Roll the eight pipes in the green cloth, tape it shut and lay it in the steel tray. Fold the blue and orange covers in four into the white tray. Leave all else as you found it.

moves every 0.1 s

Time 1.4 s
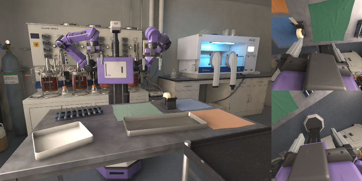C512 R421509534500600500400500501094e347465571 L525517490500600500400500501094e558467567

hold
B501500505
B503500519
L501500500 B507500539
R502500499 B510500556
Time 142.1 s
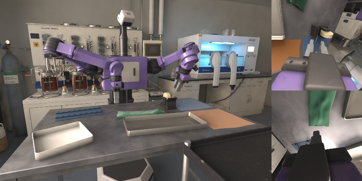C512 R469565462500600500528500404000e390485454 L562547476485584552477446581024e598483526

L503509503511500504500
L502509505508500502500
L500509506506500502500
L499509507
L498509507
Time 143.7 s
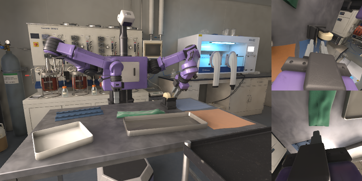C512 R469565462500600500528500404000e390485454 L562556482482578560478437575013e599488524

hold
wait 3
L500499500
L500498501498500499500
L499497502
L499496502497500499500
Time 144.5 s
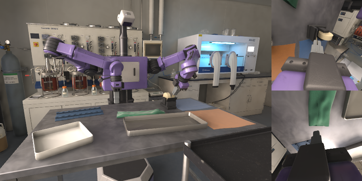C512 R469565462500600500528500404000e390485454 L561556483483579559478439576002e599488525

L499495502497500499500
L500495501497500499500
L500495501497500499500
L500500498500500500500
hold
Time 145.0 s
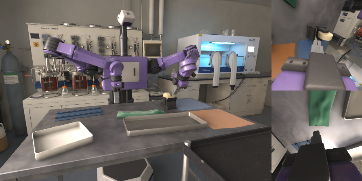C512 R470565462500600500528500404000e390485454 L561555484483581556477442578002e600488528

hold
hold
hold
hold
L500498499498500499500
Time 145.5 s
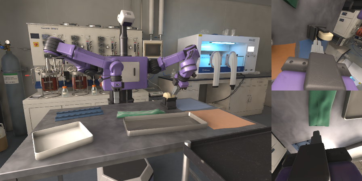C512 R469565462500600500528500404000e390485454 L561555483483580557477441577002e600487526

L500498499497500499500
L500497500496500499500
L500496501496500499500
L499496501496500499500
L499495501496500498500
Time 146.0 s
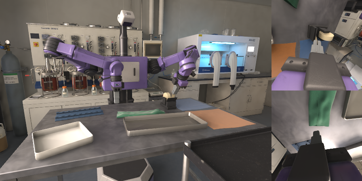C512 R469565462500600500528500404000e390485454 L561555483484583553477445580002e601488529

hold
L500495501496500498500
L500495501496500499500
L499494501496500499500
L499494501496500499500
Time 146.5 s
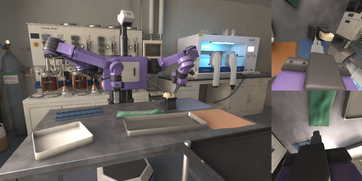C512 R469565462500600500528500404000e390485454 L561554484486587548476450583002e602488533

L499495501496500498500
L499496501496500499500
L499496502497500499500
L500494501497500499500
L499494502497500499500
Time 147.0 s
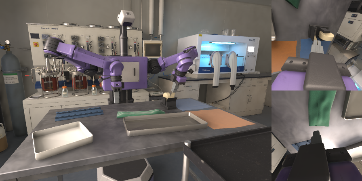C512 R469565462500600500528500404000e390485454 L561552485487589543475455586002e603488536

L499495502496500499500
L499496502496500499500
L499497502496500498500
L499497502496500498500
L499497502497500499500
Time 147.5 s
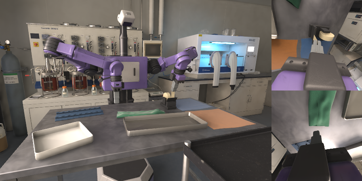C512 R469565462500600500528500404000e390485454 L560551486489592537474461588002e604489539

hold
hold
hold
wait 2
L500497501
L499496502
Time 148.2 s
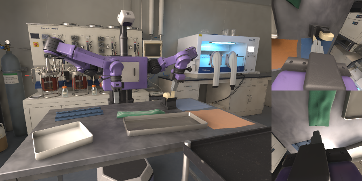C512 R469565462500600500528500404000e390485454 L560551486489592537474462589002e604489540

L499495503
L499496503
L499496502
L499497502
L499496502
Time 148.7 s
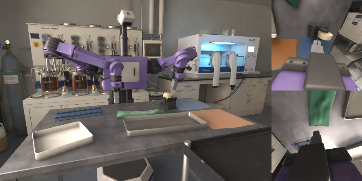C512 R469565462500600500528500404000e390485454 L560549487489592537474462589002e604489541

L499497503
L500497503
L500497502
L499497502
L499497502
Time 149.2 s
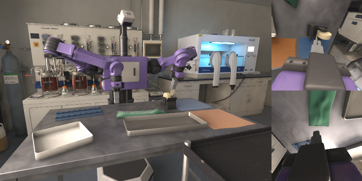C512 R469565462500600500528500404000e390485454 L560548488489592537474462589002e604489542

L499497503
L499497502
L499497502
L499497502
L500497502
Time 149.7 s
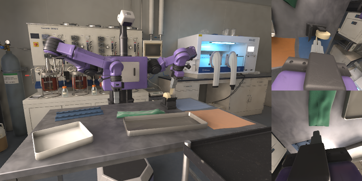C512 R469565462500600500528500404000e390485454 L559546489489592537474462589002e604489543

L500496503
L499496503
L499496503501500500500
L499497502
hold
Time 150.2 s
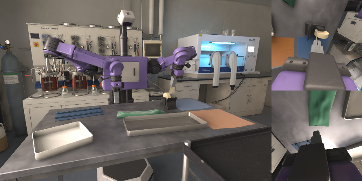C512 R469565462500600500528500404000e390485454 L559545490489592537474461588002e604488544

hold
hold
L495498496501501500500
R499500501499500500500 L489496491502502501500
R498500501498500500500 L481494484503502501500e489484472
R496500502497500499500 L475493479504502502500e485482464
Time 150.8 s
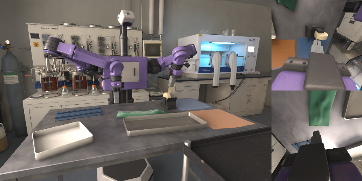C512 R469565463500600499528499404000e390484454 L555544487490591540476459588002e602485539

R496500502497500499500 L471493476505503502500e482482459
R497500503497501499500 L469495476506504502500e478483456
R498500503497501499500 L467498478507504502500e476487456
R499500504496502499500 L467502479507504502500
R500501504496502499500 L466505481508504502500
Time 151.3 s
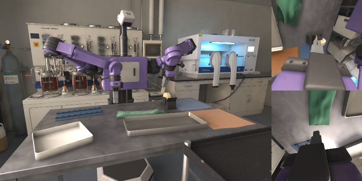C512 R468565464502600494526493404000e388484455 L542542477490586550482449584002e592478521

R500501505496504499500 L465508482508504501500
R501502505497504498500 L464510483509505501500
R501501505497504498500 L463512483509505501500
R502502504497504498500 L463512484509505502500e468509459
R502501504497504499500 L463512484509505502500e467513461
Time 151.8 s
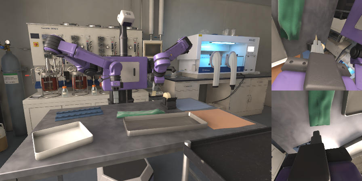C512 R469566466504599488521488403000e390482455 L526547470493578562489438577002e578478502

L464512484509505502500
L466511485508505502500
L476508489505503501500
hold
hold
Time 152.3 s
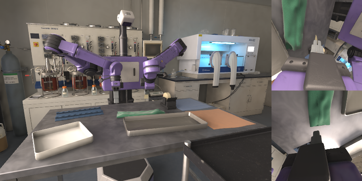C512 R469566466504599487519487403000e391481455 L515550465496572569494431572002e565482490

R501500501
hold
hold
hold
L496503498502501500500
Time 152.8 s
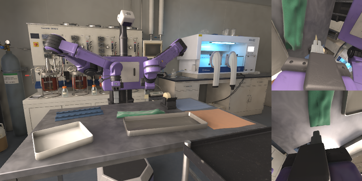C512 R469566466504599487519487403000e391481455 L515550465495572569494431572002e566482491

L492506497503501500500
L485511495505501501500
L481515493506502501500
L478517491506502501500
L478518491506502501500
